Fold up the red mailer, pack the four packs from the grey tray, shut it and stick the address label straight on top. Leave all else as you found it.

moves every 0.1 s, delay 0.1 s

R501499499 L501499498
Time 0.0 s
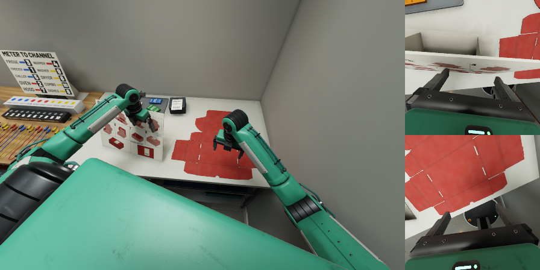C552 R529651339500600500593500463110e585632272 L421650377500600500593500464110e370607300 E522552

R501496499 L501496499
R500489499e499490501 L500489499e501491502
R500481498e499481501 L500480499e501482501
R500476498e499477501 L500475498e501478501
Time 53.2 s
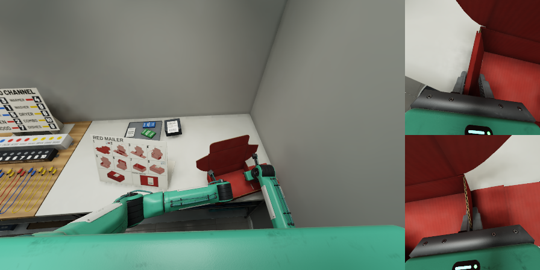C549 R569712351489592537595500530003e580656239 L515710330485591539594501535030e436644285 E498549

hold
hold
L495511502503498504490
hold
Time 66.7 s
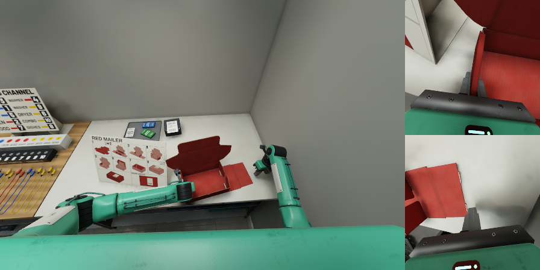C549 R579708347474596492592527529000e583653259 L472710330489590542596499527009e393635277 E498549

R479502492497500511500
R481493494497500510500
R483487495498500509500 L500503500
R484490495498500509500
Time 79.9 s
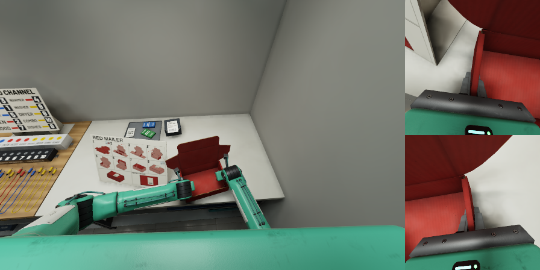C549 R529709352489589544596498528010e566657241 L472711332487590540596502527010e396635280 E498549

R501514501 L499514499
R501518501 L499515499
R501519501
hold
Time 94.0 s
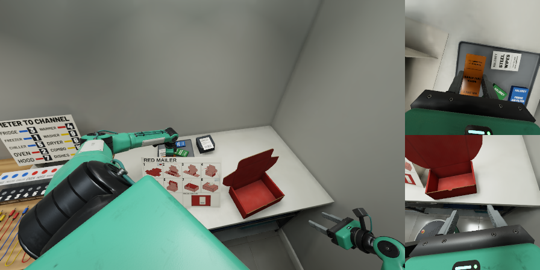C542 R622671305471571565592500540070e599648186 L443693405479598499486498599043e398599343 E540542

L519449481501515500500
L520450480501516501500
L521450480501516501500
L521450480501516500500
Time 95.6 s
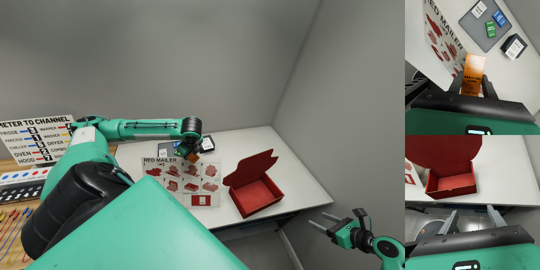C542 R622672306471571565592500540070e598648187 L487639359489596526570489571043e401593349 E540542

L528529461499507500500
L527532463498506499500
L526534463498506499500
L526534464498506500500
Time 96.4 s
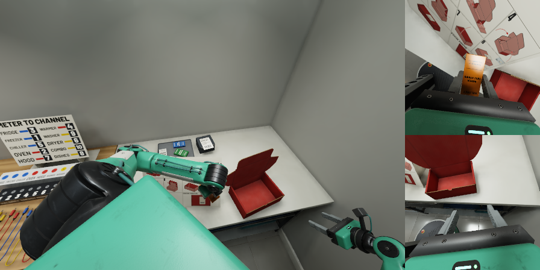C542 R622672306471571565592500540070e598648187 L511668328493597524582492557043e427625342 E540542

L532532471498505500500e534526486
L539528481498506500500e539521490
L546523493498506500500e543515493
L549515507498504500500e544508498
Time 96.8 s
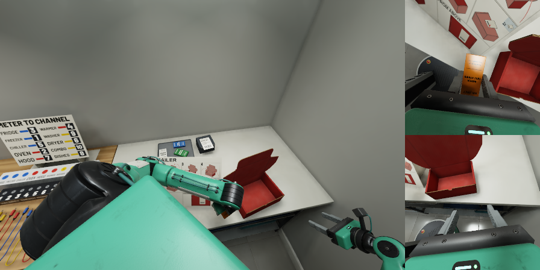C542 R622672306471571565592500540070e598648187 L528681320494597521586495550043e444634338 E540542

L550509517499503500500e544502501
L548504523499503501500e543498503
L547502525e543495503
L547502525500502500500e543493503
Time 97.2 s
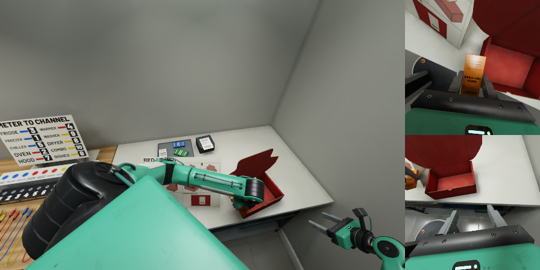C542 R621672306471571565592500540070e598648187 L550684330493598520588497547043e463634339 E540542

L547502526500503500500e544491501
L547501526499503501500e545489499
L547501526499502501500e546487498
L548502526500502500500e547485496
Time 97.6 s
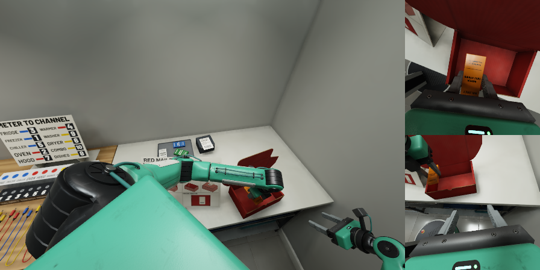C542 R621672305471571565592500540070e598648187 L571685341491598519590500544043e483630338 E540542

L546505525500503500500e547484493
L537517521e541488488
L526532515500501500500e535494483
L513545508e525501479
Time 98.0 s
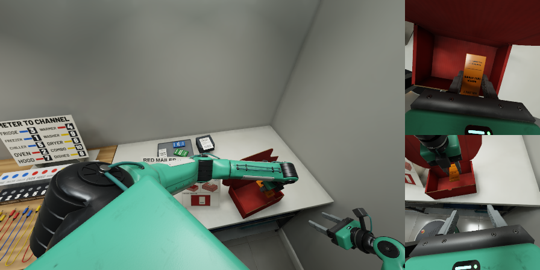C542 R621672305471571565592501540070e597648186 L587693351490598518591501541043e501625333 E540542

L503550503e518506478
L498545500e513506480
L497535499
L497520499
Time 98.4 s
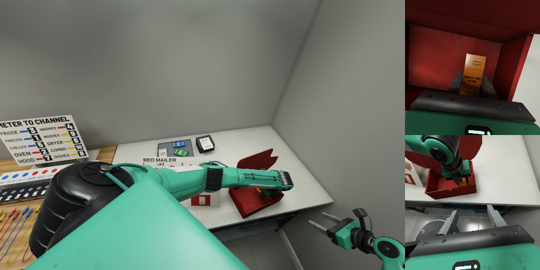C542 R621672305471571565592500540070e597648186 L589713352491598519591501541043e507627325 E540542

hold
hold
hold
L495501506500501500500
L493502511500501500513
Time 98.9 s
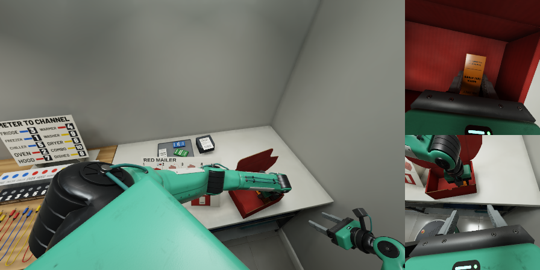C542 R621672306471571565592501540070e597648187 L589714352491598519591500541043e507627325 E540542

L493502509
hold
hold
hold
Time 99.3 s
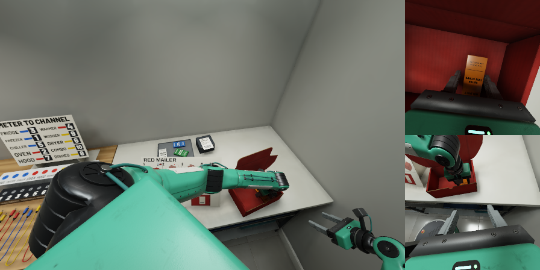C542 R621672306471570565592501540070e598648187 L588714354492598519592500540056e507627326 E540542

hold
L497478501
L497455500
L497443497e485490523
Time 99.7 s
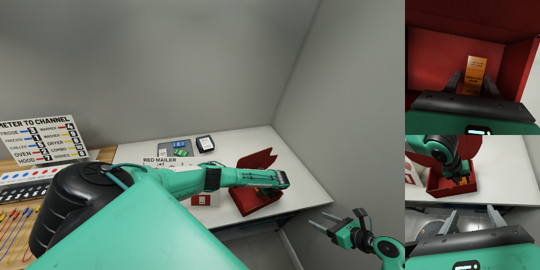C542 R621672306471571565592501540070e597648187 L587705354491598519592500540056e502627330 E540542

L492446493e485491521
L478457486500499500500e473500518
L462473479500498499500e461509515
L453486475500498499500e455513510
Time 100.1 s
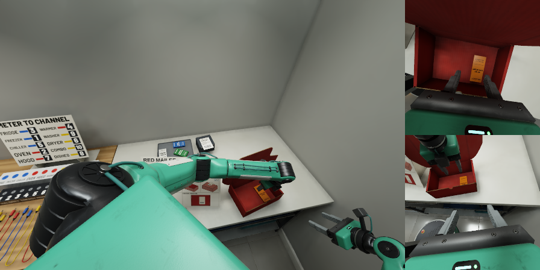C542 R621672305471570565592501540070e597648187 L578687349492598520591499541056e489627338 E540542

L449492474501497499500e455513506
L449495473e456512503
L449495473500497500500e456510501
L450495473500497499500e457508500
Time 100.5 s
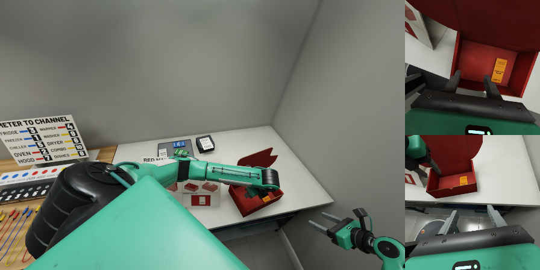C542 R621672305471571565592501540070e598648186 L558685337493598520590497544056e470632340 E540542

L450496473500497499500e457506499
L449496473501498499500e458505498
L449494474501497499500e458502497
L448490479500496500500e457498498
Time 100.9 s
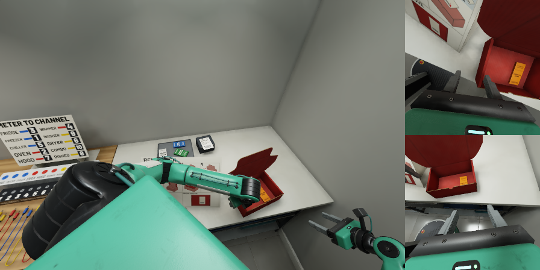C542 R621672305471571565592501540070e598648187 L537683326495598522588494548056e450634339 E540542

L448486487501496500504e456493501
L451479500501495499500e456486506
L456472512501494499505e458479510
L462468523501494500500
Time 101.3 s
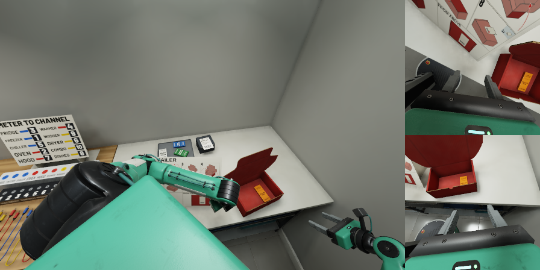C542 R622672306471571565592501540070e598648187 L516674325495597523584492554064e431628341 E540542

L468466531501494500504
L472465534501494500500
L473465534501494500503
L473465534501494499500e471463511
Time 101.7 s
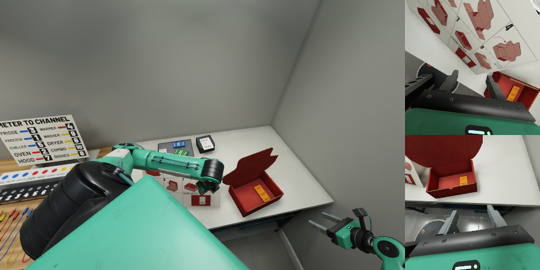C542 R622672306471571565592501540070e598648187 L503659339493597523579491561071e416615346 E540542

L473465534501494499504e471460510
L473465534501493500500e472460508
L473467534501493500504
L471471536501492500500
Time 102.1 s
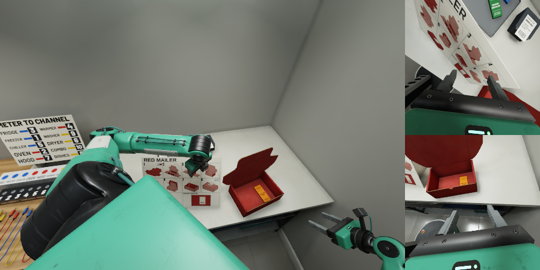C542 R622672306471571565592500540070e598648187 L491644354492597524572489568079e403597349 E540542

L469476537500491500505
L467483539499490499500
L467490540498488499504
L466499540497486500500
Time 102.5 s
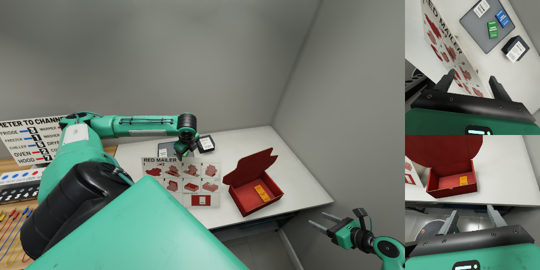C542 R622672306471571565592500540070e598648187 L477637372490597521560489579088e391580346 E540542

L466508540497486500504
L468517538498485499500
L468523536499485499503
L470528532499486499500
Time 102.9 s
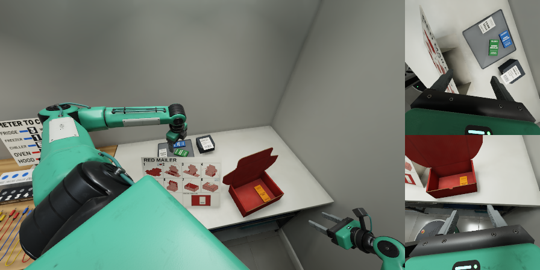C542 R622672306471571565592500540070e598648187 L463644389487598514541492591095e386572343 E540542

L471532530499485499503
L472534529498485499500
L472535530498486499503
L472535530499486499500
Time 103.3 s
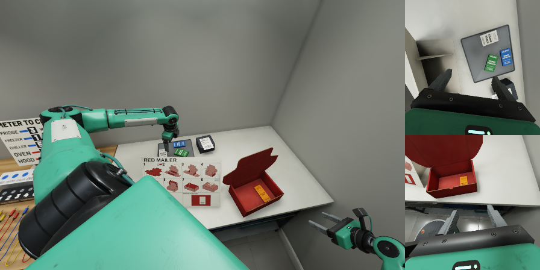C542 R622672306471571565592500540070e598648187 L450658403487599508520495598101e388577343 E540542

L472534529499486499503
L473533529499486499500
L473534529499485499503e516526505
L473534530499485499500
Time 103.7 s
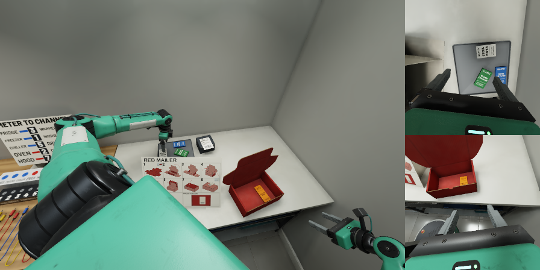C542 R622672305471571565592500540070e599648186 L437674416488599502497498600107e393587344 E540542

L474534531499486499503
L475533529499487499500
L477530526499488499500
L486519516500492500500
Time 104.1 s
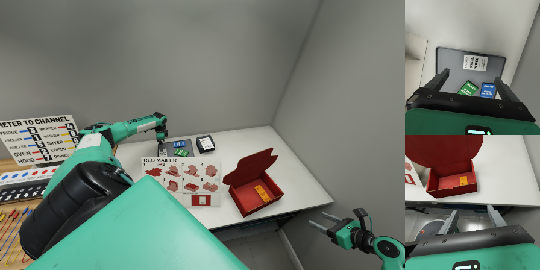C542 R622672305471571565592500540070e599648186 L425688429490599497477501597110e405600348 E540542

L496507505
L500499500
hold
hold
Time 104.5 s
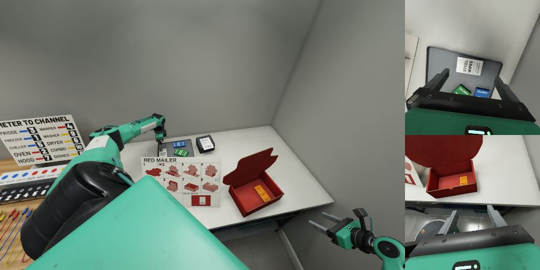C542 R622672305471571565592500540070e598648186 L424690431490599497474500597110e407601349 E540542

hold
hold
hold
L503515496
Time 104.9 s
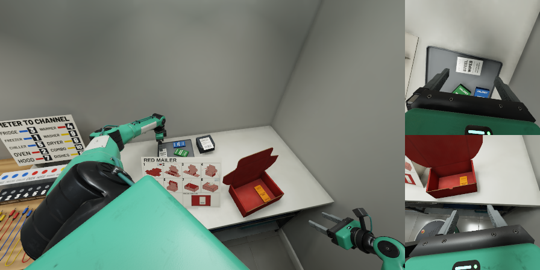C542 R622672305471571565592500540070e598648186 L424690431490599497474500597110e407602348 E540542

L504532494
L506538494
L505534496
L503529497
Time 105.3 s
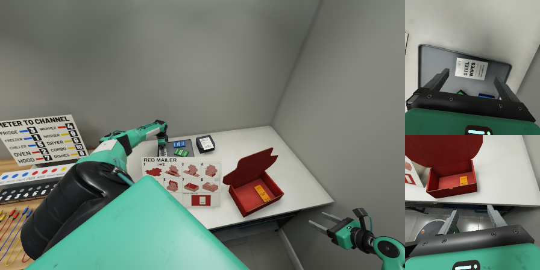C542 R622672305471571565592500540070e598648186 L426706430490599497474500597110e416610349 E540542

L500522498
L500513498
L500506498
hold
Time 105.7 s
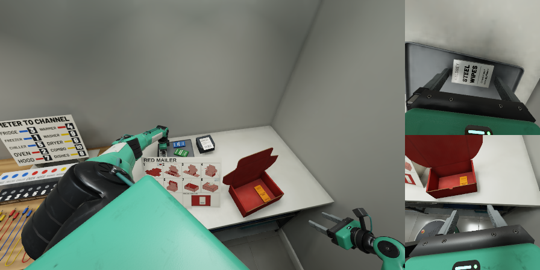C542 R622672305471571565592500540070e598648186 L426713430490599497474500597110e422613349 E540542

hold
L501498498500499500465
hold
hold
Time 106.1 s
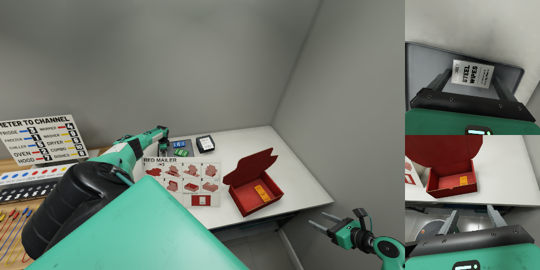C542 R622672305471571565592500540070e598648186 L426713430490599497473500596089e423614349 E540542

hold
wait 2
L501475498501501500500
L503452495501502500500e456474496
L507444487500505500500
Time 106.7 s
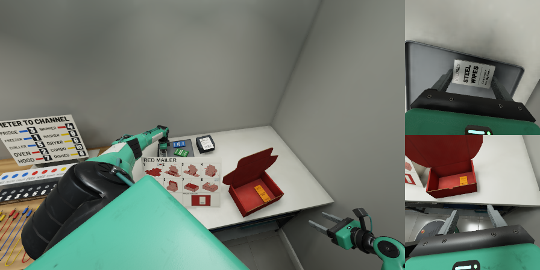C542 R622672305471571565592501540070e598648186 L426706429489599498475499597089e412608347 E540542

L515450478500509500500
L521454473501512500500
L525456470501513500500
L526458469500513500500
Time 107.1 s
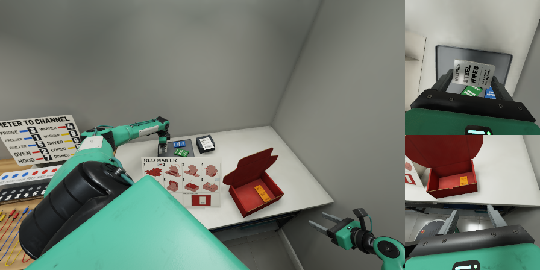C542 R622672305471571565592500540070e599648186 L434686421489599502489497599089e396594345 E540542

L525459469501514500500
L525459468501514500500
L525458468501514500500
L526458469501514500500
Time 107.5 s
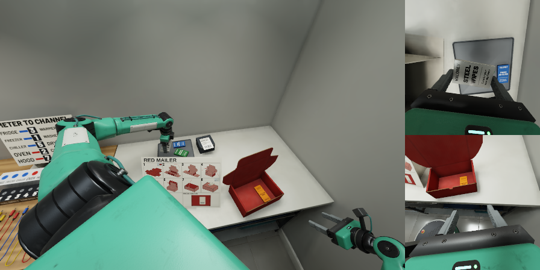C542 R622672305471571565592500540070e598648186 L445669408489599506509495599089e389581343 E540542

L526458469501514500500
L526458469501514501500
L526458469501514501500
L526460468501514500500
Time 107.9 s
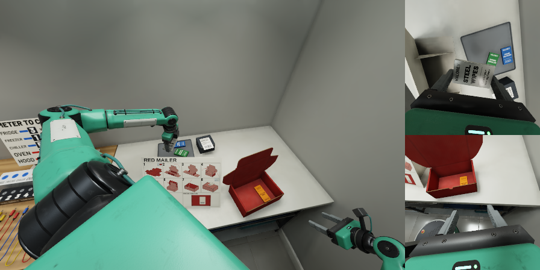C542 R622672305471571565592500540070e598648187 L455653397489599510528493596089e386574342 E540542

L528462467502514500500
L530468463502515500500
L532475461502515500500
L533485459502515500500
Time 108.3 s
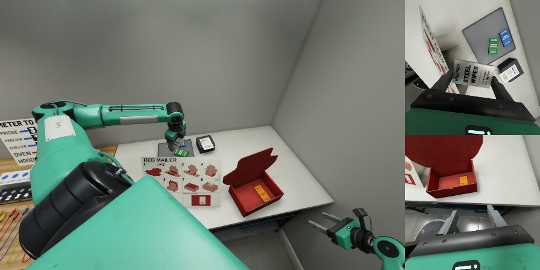C542 R622672306471571565592500540070e598648187 L469637381492598516550490586089e387572343 E540542

L535494457502514500500e517529510
L534505457501513500500
L533513458500511500500
L531523459500510500500
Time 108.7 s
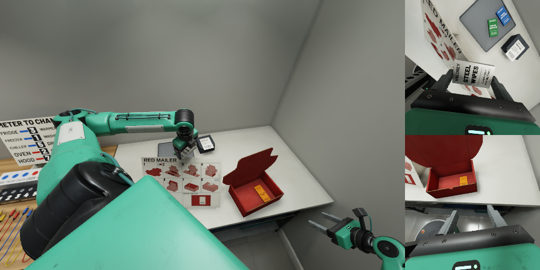C542 R622672306471571565592500540070e598648187 L484636363496598519567489573089e396587347 E540542

L529529461499508500500
L528533463498507500500
L527534465498506500500
L526534465499506499500
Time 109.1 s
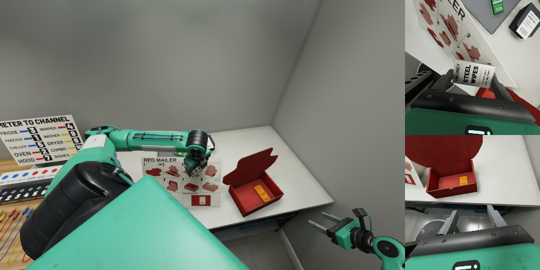C542 R622672306471571565592500540070e598648187 L497650348497598518575490565089e408606347 E540542

L526535465499506499500
L526535465498506500500e530534492
L527535466498506500500e531532491
L529534469498507500500e532530489
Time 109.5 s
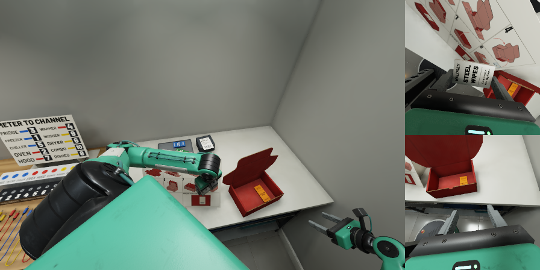C542 R622672306471571565592500540070e598648187 L509666333499599516581492558089e421621343 E540542

L533534473498507500500e535528488
L540529485498506500500
L545523498498506501500
L547515512499505501500
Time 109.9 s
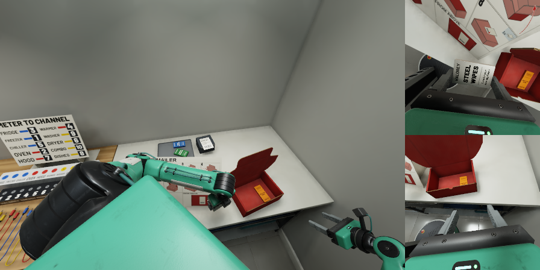C542 R622672306471571565592500540070e598648187 L525680325499599513586494550089e438632339 E540542

L548509521499504501500
L547505526499504501500e546498506
L546504529499504501500e546494507
L545503529499503501500e545493505
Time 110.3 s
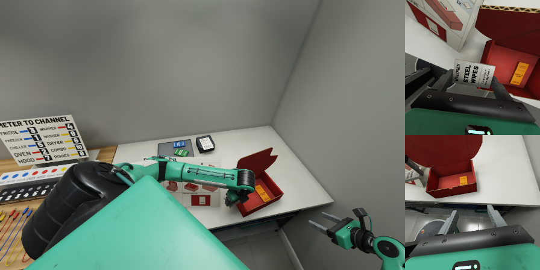C542 R622672306471571565592500540070e598648187 L546685335497599511590498544089e458632341 E540542

L544506527499503501500e545493502
L537517523500503501500
L527532517
L514545509500501499500
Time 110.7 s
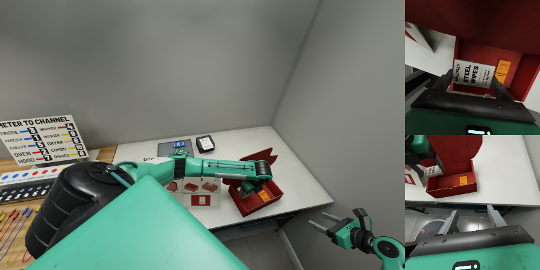C542 R621672305471571565592501540070e597648186 L563691346495599509591501541089e474631340 E540542

L503550503
L498546500e508509487
L497535499e508506491
L498519499
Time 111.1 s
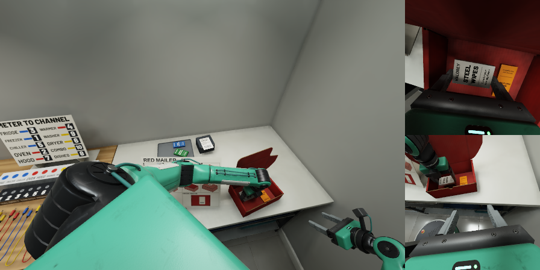C542 R621672305471571565592500540070e598648186 L566711348495599509592501540089e479635334 E540542

hold
hold
L498500500500500500500
hold
L499500499500500500513
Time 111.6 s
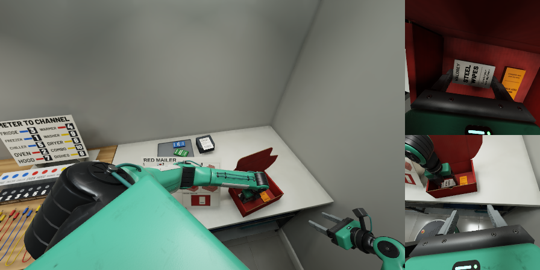C542 R621672305471571565592501540070e598648187 L566714348495599509592501540089e479635334 E540542

hold
hold
hold
L499487500
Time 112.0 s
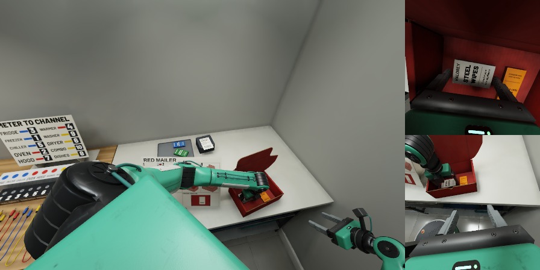C542 R621672305471571565592501540070e598648187 L566714347495599509592501540102e479635334 E540542

L499465500
L498450499
L496447497e492488516
L486454492501499500500e485491514
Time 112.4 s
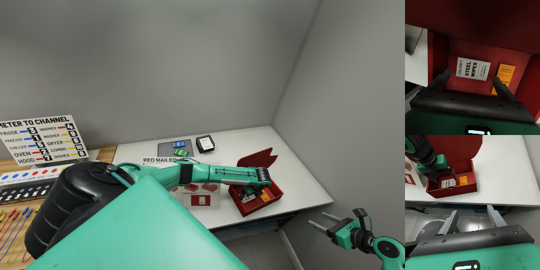C542 R621672305471571565592501540070e598648186 L565699347496599509592500540102e475632339 E540542

L472466484501499499500e473497509
L460479477501498499500e463503504
L454488473501498499500e459504501
L453493472500498499500e458504498
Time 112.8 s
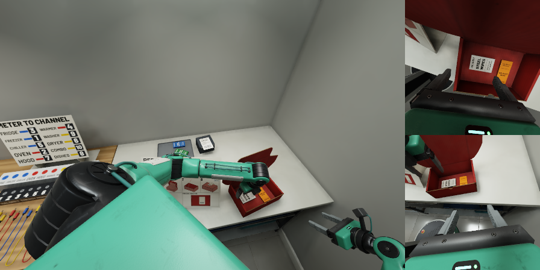C542 R621672305471570565592501540070e598648186 L553686339497599511591498542102e460632341 E540542

L453495473500498499500e458503497
L453494475501498499500e458500497
L453491477501498499500e458496497
L452485485501497499500e457491500
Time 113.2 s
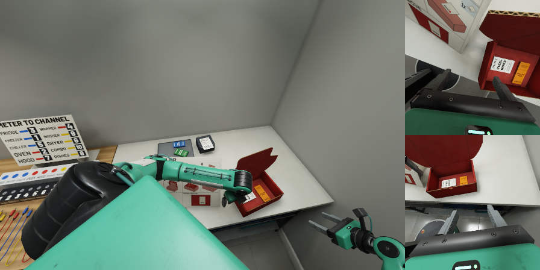C542 R622672305471571565592501540070e598648187 L533683328499599512590495544102e441632340 E540542

L453479496501496499500e457484504
L457473509502496499500e460477508
L463469520502497500500e464472511
L468467527502497501497e469469513
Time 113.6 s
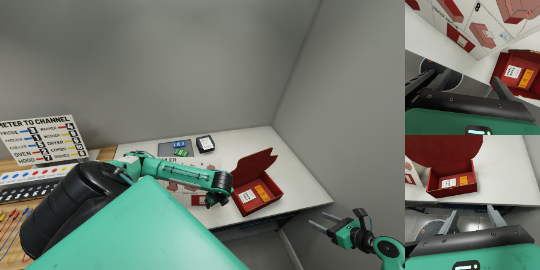C542 R622672306471571565592500540070e598648187 L515673328501599515587492549102e423622343 E540542

L472466530502496501500
L473466531502496500500
L474466531501496500500
L473465532502496500500
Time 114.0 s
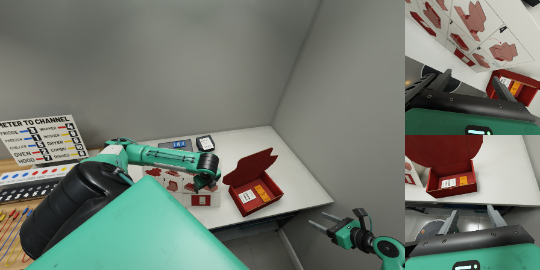C542 R622672306471571565592501540070e598648187 L502659341500598518584491553099e409607347 E540542

L473466532502497501500
L473467532502497501500
L472469533501496500500
L471474534501495500497
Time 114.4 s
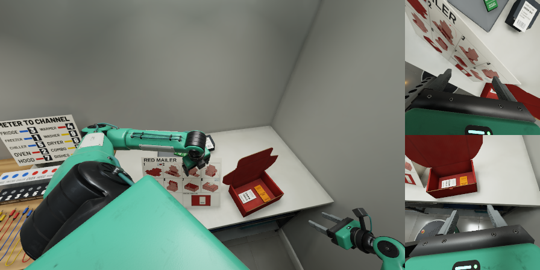C542 R622672306471571565592500540070e598648187 L491644356498598520581490557099e397589347 E540542

L469480537500494501500
L468488539499493501500
L468497540499492501500
L471507541499491501500
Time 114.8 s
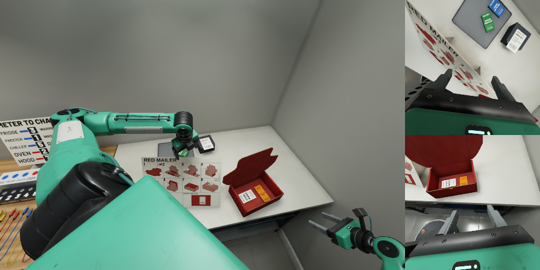C542 R622672306471571565592500540070e598648187 L477637373496598519575491565096e388574344 E540542

L476516540498491501500
L482525538498491500500
L488532537498491500497
L492535535499491500500e515527507
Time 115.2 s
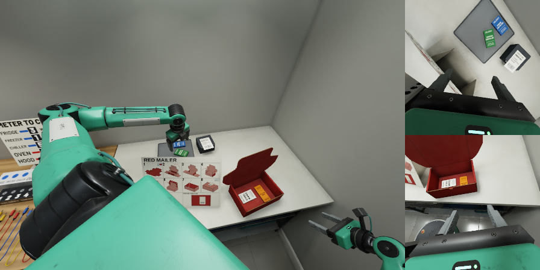C542 R622672306471571565592500540070e598648187 L467646391493599514566494575095e389576344 E540542

L494538534499491500500e518529508
L495538532499491500500
L496539531499491500500
L496538532499491500500
